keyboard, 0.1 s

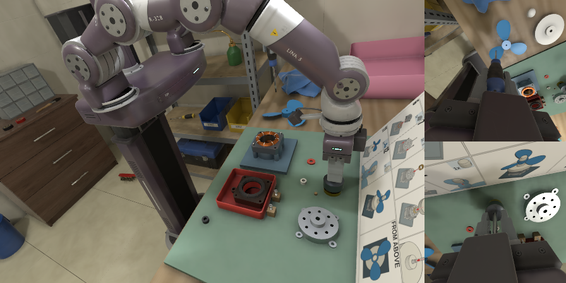R 187 417 380, 1 100 1, -46 1 -89, 24. L 144 240 808, 0 100 0, 41 0 -91, 29. Base. Camera 497, -14 57 81, 97 24 0

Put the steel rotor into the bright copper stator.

R> x23 L> x28
